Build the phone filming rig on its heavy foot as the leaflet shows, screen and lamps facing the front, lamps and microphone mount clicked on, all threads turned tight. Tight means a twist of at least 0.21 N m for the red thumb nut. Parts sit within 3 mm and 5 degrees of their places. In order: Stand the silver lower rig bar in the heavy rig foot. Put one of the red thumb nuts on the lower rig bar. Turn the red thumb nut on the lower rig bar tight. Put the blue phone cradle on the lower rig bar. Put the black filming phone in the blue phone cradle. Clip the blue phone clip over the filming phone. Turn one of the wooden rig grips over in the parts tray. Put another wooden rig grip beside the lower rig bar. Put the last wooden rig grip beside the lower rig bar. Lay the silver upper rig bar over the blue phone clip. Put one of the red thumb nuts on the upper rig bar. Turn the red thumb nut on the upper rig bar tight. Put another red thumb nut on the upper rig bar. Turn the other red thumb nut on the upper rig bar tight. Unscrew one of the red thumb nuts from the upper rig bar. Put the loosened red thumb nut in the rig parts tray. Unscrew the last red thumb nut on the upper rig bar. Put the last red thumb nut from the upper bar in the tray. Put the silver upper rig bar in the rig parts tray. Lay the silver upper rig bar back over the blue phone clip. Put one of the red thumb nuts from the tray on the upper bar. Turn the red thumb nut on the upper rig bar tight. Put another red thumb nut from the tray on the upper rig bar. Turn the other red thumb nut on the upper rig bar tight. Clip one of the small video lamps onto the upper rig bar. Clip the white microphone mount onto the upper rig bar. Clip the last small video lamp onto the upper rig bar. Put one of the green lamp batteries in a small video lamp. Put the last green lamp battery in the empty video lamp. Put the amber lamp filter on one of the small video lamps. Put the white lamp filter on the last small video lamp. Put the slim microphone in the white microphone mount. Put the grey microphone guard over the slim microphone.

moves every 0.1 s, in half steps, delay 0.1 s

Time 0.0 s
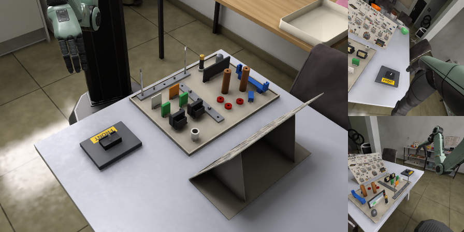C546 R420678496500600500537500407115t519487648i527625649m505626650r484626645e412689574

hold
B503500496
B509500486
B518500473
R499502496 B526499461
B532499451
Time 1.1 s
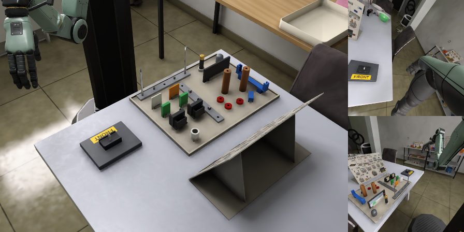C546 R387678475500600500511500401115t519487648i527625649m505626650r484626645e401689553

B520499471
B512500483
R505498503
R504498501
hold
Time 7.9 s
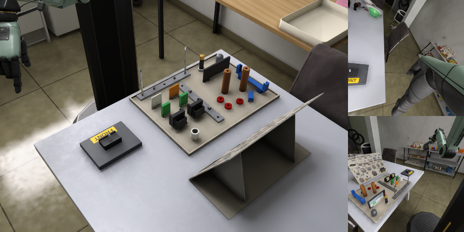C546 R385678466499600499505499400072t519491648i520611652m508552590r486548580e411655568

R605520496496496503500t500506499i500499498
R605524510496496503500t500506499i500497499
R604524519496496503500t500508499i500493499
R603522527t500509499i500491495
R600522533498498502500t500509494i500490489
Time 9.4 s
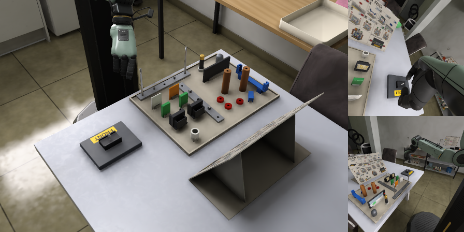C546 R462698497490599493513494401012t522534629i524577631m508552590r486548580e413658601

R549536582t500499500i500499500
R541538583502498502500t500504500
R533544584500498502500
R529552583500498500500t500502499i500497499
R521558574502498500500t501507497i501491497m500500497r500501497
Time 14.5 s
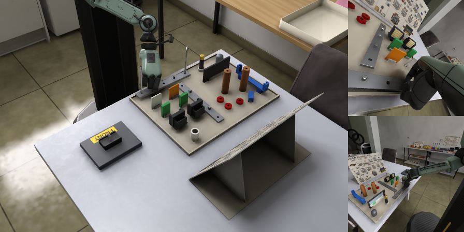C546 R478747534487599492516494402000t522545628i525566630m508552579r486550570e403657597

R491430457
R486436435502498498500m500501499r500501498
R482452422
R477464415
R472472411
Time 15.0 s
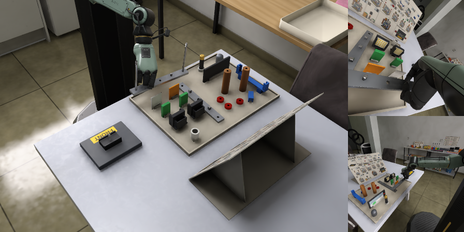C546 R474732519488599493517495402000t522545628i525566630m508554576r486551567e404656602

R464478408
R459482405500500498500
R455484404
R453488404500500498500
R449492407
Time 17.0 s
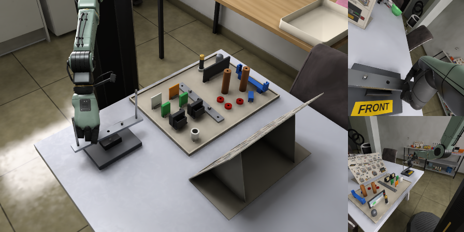C546 R431734452491599495519497402000t522545628i525566631m508554576r486551567e422655567

R500500500499496494500
R500500500499496492500
R500500500499496492500
R502502500497496492500
R500506500499498494500
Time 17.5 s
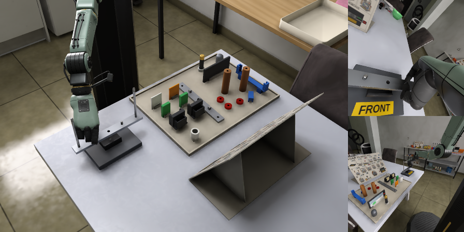C546 R432734451496600493522494403000t522545628i525566631m508554576r486551567e421655566

R500510500
R500510500500500498500
R500514502
R500512502
R500506500
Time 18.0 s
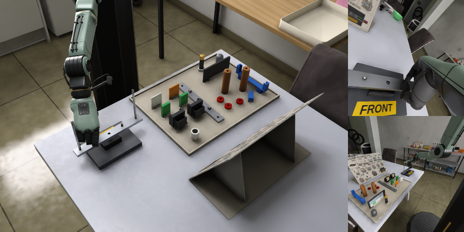C546 R432738451498600493523493403000t522545628i525566631m508554576r486551567e421655566

hold
hold
hold
R500502502
R500508502
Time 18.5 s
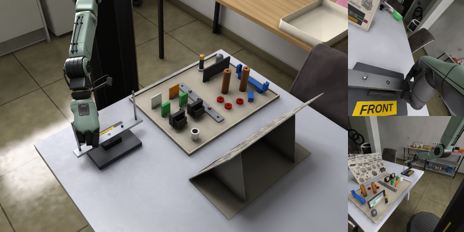C546 R432739451498600492522493403000t522545628i525566631m508554576r486551567e421655565

R500510500500500500500
R500510500
R500508500
R500508500
R500504500
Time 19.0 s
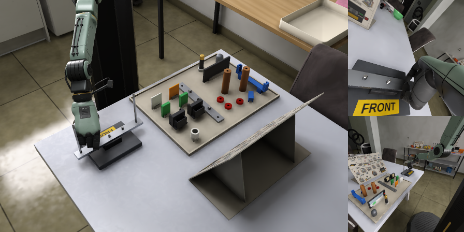C546 R432742451498600492523493403000t522545628i525566631m508554576r486551567e421655564

hold
Rt503514493i503485490
hold
R500500500500500500500t502510495i502488493
Rt500504498i500496498
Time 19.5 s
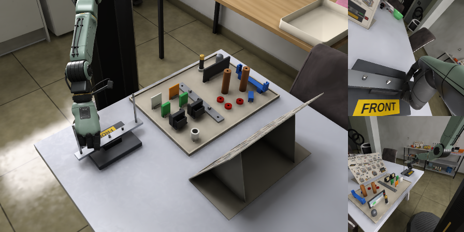C546 R432742451497600492523493403000t523545628i526566631m508554576r486551567e421655564

Rt499500500i499500500
Rt500499500i500501500
Ri500501500
Rt500499499
Rt500497499i500503499
Rt500493500i499508499m500499504r500499504
Ri499509499m500500507r500499506
Rt500497500i499505500m500500507r500499506
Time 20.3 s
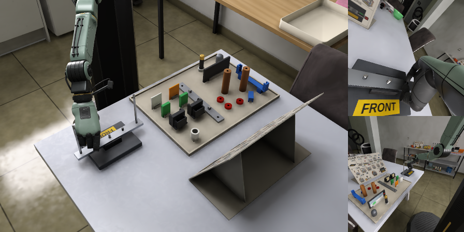C546 R432742451497600492523493403004t522540628i524571630m508554577r486551568e421655564

R500498500m500500507
R503484504t500501500m500499506r500499504
R505466505i500499500r500499505
R505446503r500499506
R502432502m500500501
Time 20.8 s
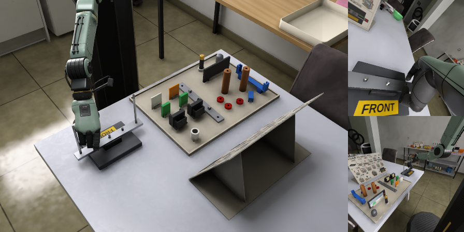C546 R433739452498600492523493403008t522537628i523576630m508553588r486549576e421655566

R500422500m500500501r500500501
R500420500
R500428500
R502442500
R502458500
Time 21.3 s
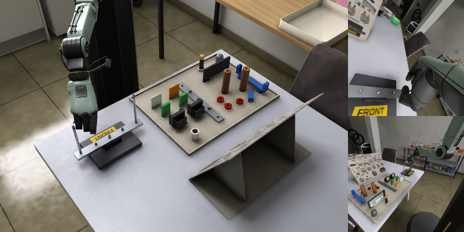C546 R433718452497600492522492403008t522537628i524576630m508552589r486549580e421656571

R500474500
R500488500
hold
hold
hold
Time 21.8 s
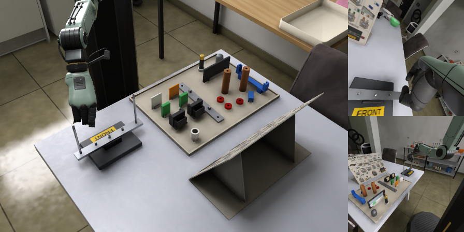C546 R433712452498600492523493403008t522537628i524576630m508552589r486549580e421656571

R500500500500498500500t500499502i500502503m500500501
Rt501492510i498511513m499501514
Rt501474519i499528519m498513537
Rt498459517i503540514m499546554
Rt498464508i508533504m499568542
Rt498478500m502548520
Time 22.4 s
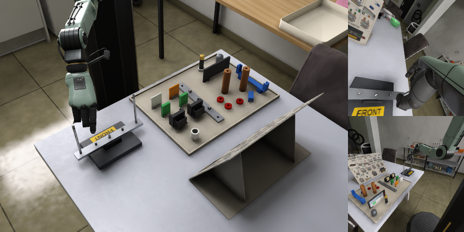C546 R433712452498600492523493403058t522511648i523607651m506568631r486549580e421656571

Rt499490498i505507499m502527502
Rm502511499
Ri501501500
hold
R502488502t499504501i500493501m500496500
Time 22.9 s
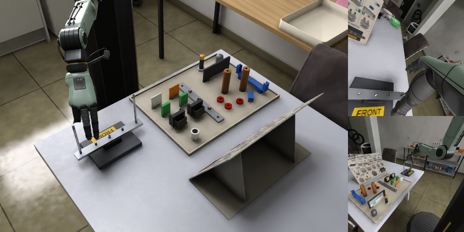C546 R433712452498600492523493403115t520487648i531626649m508624650r486549580e421656571

R507470503500498500500t499507501i500490501m500492500
R522454513502492500500t500510501i500489500m500489500
R542446526502484500500t500510500i500490500m500489500
R562450537502476500500t500510500i500490500m500489500
R580464547502470500500t500510500i500490500m500489500
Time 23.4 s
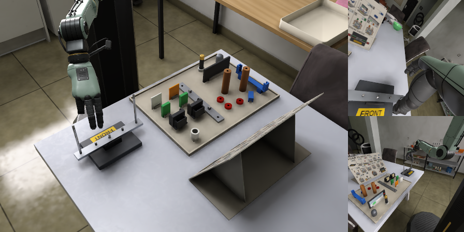C546 R438703455498600492529493405095t520498649i531611650m508613650r486549580e421657572

R589480551502466500500t500510500i500490500m500490500
R591492555504466499500t500511500i500490500m500490500
R593498555504466499500t500510500i500490500m500490500
R593504553504464497500t500510500i500490500m500489500
R591510553504464497500t500510500i500489500m500489500
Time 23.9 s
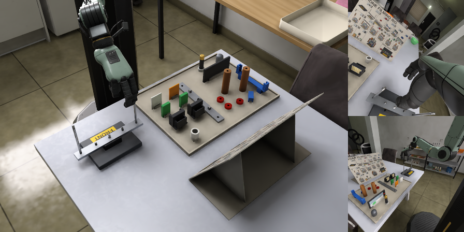C546 R462697469499600493557495418062t519515649i531595650m508596650r486549580e423657577

R591514553504466499500t500509500i500495500m500495500
R591518555504466499500t500503500i500496500m500496500
R593520555504466497500t500504499i500495499m500496499r500500499
R591524553502466500500t500500499i500499500m500499500r500499500
R589526551502466500500t500503500m500499500
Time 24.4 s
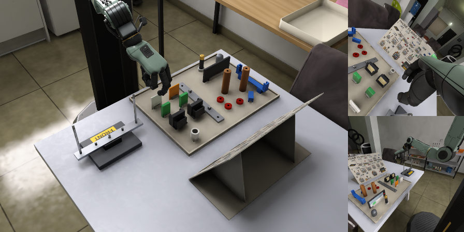C546 R487701484501600496580497440040t520525649i531584650m508585650r486549579e426657578

R589528551504466499500t500507499i500497499m500497499r500500499
R591530551504466497500t500500501i500501500m499500500r500501500
R589534551502466498500t500501500i500499500m499500500r500500501
R589536551502466500500t500498501i500502501m500502501
R587538552502468500500i500501500
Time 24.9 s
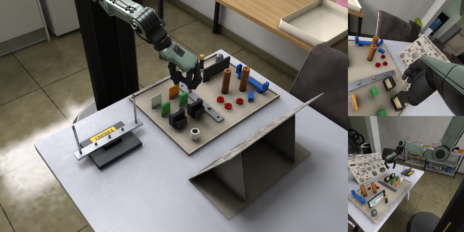C546 R512709498501600499595499469036t519528649i531583650m508583649r486549579e432656574

R586540550502468500500
R582546548502468500500
R582550546502470500500
R575554543502472500500
R567556538500476498500
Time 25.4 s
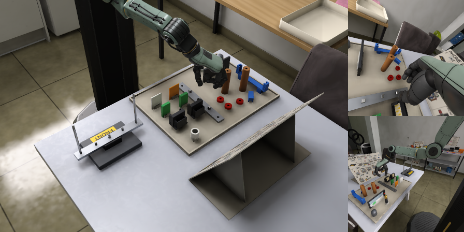C546 R535721512499600500600501499037t519528649i531584650m508584650r486548580e444653567

R555558532500480498500
R538560523500486498500
R522558513500492498500
R511550506
R505536503
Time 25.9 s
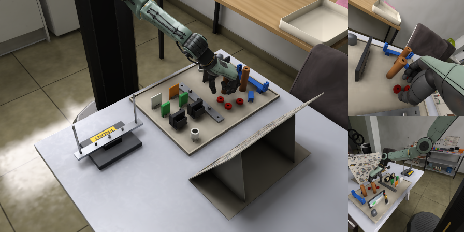C546 R548737519499600501599501515037t519528649i531584650m508584650r486548580e458646559

R498520500
R498506500
hold
hold
R498512500500498500500
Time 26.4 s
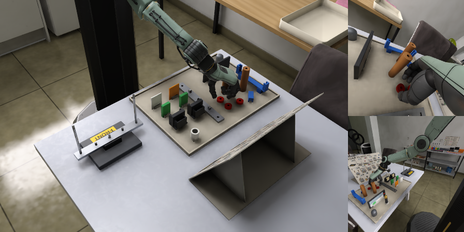C546 R549742520499600500599501515037t519528649i531584650m508584650r486548580e461644557

R496524503e518480483
R500524500e520480483
R500518500e516486487
R500508500e507494493
Re502496498
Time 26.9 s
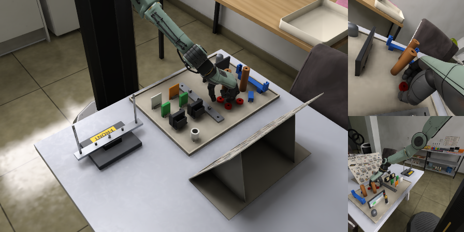C546 R548747520499600500599501516037t519528649i531584650m508584650r486548580e465640554

hold
R500500500
hold
hold
Rt500503500i500499500m500498500
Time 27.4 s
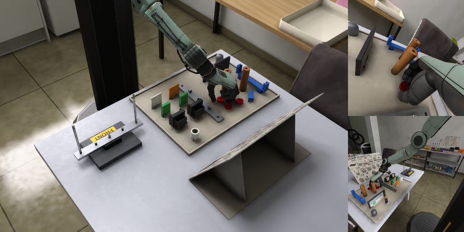C546 R548748520499600500599501516037t519528649i531584650m508584650r486548580e466639554

Rt500506500i500496500m500495500
Rt500506500i500496500m500495500
Rt500506500i500496500m500495500
Rt500505500i500496500m500495500
Rt500505500i500496500m500495500
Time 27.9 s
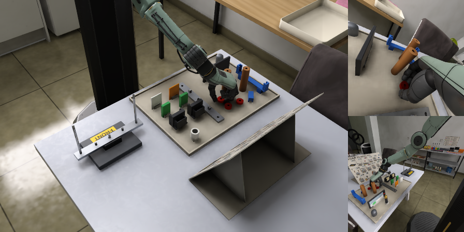C546 R548748520499600500599501516026t520534649i531580650m508579650r486548580e466639554

Rt500500499i500495500m500500499
Rt500503499i500499500m500498499
Rt500508498i500499499m500496498r500500499
Rt501512498i499498499m500494499r500500496
Rt500510498m500495499
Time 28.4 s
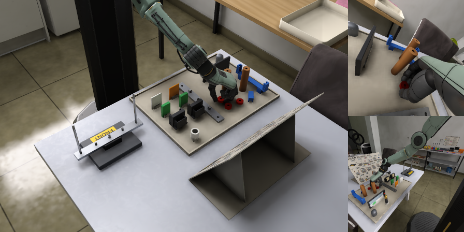C546 R548748520499600500599501516022t520536649i531577650m508577650r486548580e466639554

Rt500508498r500500496
Rr500500497
Rr500500497
Rr500501497
R500496500r500501497
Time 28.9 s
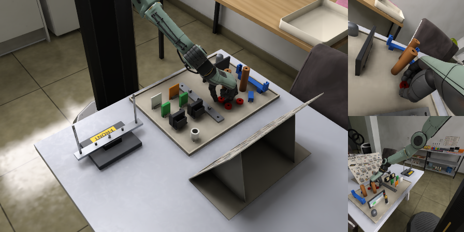C546 R548747520499600500599501516022t520537649i530577650m508577651r486548574e466639554

R500480500
R500462500r500501497
R498446500
R498436500t500510498i500496499m500494498r500501498
R498430500t500511497i500495499m500493497r500502498
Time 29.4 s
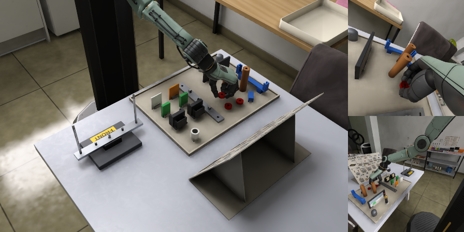C546 R548740520500600500599500516022t520537649i530577650m508577651r486550569e460644558

R498420500
R495408497m499493497
R473414484500506500500
R443430468502512500500t501511497
R420444455502516500500
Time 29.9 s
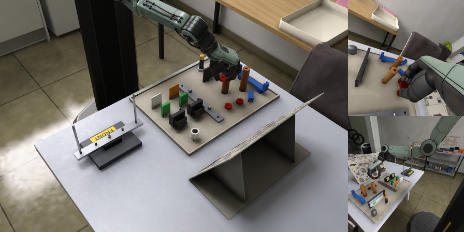C546 R546717518500600499599500514021t520537649i531576650m508577650r486552567e451650565

R414452450502518502500
R411462449500520502500
R411466447500520502500
R409470447500520502500
R407474447500520502500
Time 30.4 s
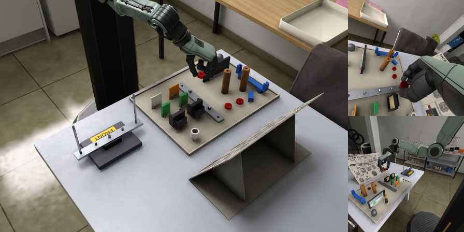C546 R522704505501600500600499497021t520537649i531577650m508577650r486552567e438654568

R405478448500520502500
R405480446500520502500
R404484444500520502500
R406486443500520502500
R405492446500520502500
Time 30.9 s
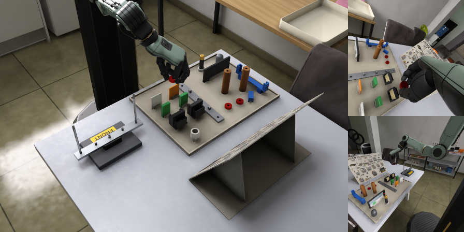C546 R496698491501600500597499478021t520537649i531577650m508577650r486552567e430655570

R403498446500520502500
R403504446500520502500
R404510444500520502500
R406520443500520502500
R409528447500520502500
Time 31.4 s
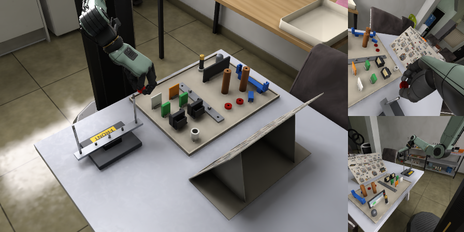C546 R470698476501600501591499460021t520537649i531577650m508577650r486552567e425655567

R414544450498518502500
R420558453498518502500
R433574462498514502500
R449588471498512502500
R467590483
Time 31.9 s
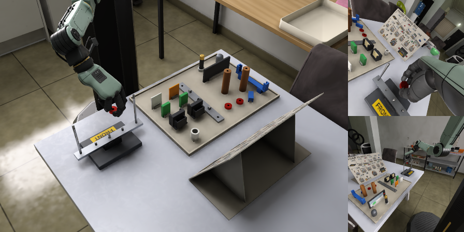C546 R448711464501600501584500445021t520537649i531577650m508577650r486552567e420654561

R484582490498504500500
R493564497
R498544500
R500522500
Rt500509498m500495499
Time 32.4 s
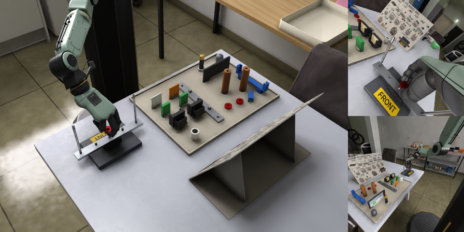C546 R443731461501600501581500442021t520537649i531577650m508577650r486552567e419652557

Rt500508498i499497499
R500500500
hold
hold
hold
hold
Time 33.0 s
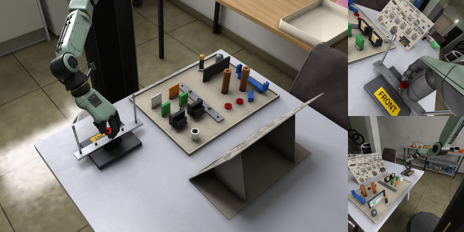C546 R443732461501600500581500442021t520537649i531577650m508577651r486552567e419652557

R502504500496500503500
R502508500
R502512500496500503500
R500514498
R500516500
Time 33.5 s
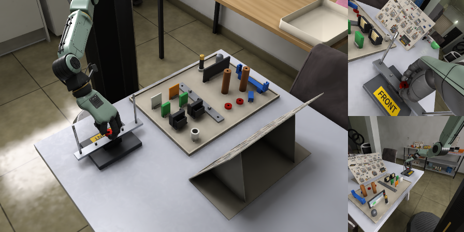C546 R443734461499600498581500442021t520537649i531577650m508577651r486552567e419653558

R500512500
R500508500
hold
hold
Rt500507498m500496498
Rt500502500i500499500m500499500
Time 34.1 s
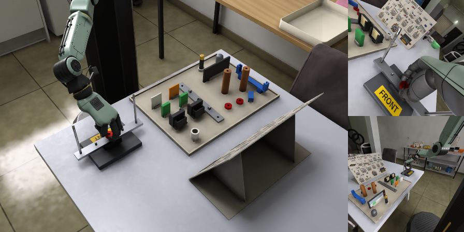C546 R443736461499600498581500442021t520536649i531577650m508577650r486552567e419652557

Rt500499500i500501500m500501500
hold
Rt500499500i500501500m500501500
Ri500501500m500501500
Rt500497500i500503500m500503500
Rt500493500i500507500m500506500r500498503
Rt500491499i500510500m500508499r500497507
Rt500490499i500511500m500509499r500497508
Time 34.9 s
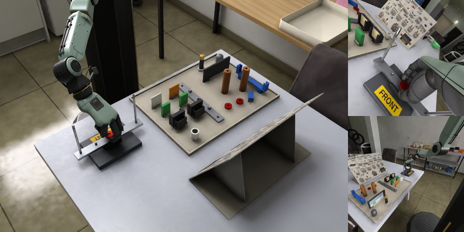C546 R443736461499600498581500442034t520530649i531583650m508583651r486550569e419652557

Ri500507500r500499507
Ri500502500r500500505
Ri500499500
Rr500500502
R502500500
R515502490504500497500
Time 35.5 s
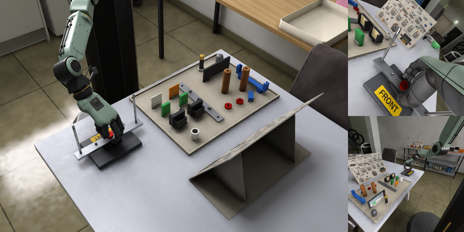C546 R443736461499600498581500442050t520522648i531591650m508590650r486549579e419652557

R528502482
R531502491
R527502506502500500500
R529500508t500505500
R532498497t500507500
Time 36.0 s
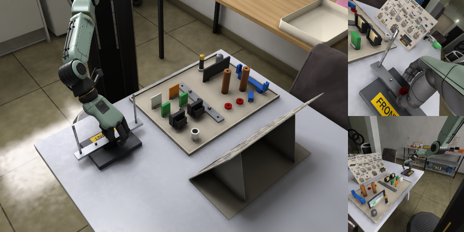C546 R449737459500600500581501442055t519516649i531591650m508590650r486549579e421651554

R526498484t500509500
R518498473t499511500
R507500467t497511499
R495498466t494507499
R483498470t490505499
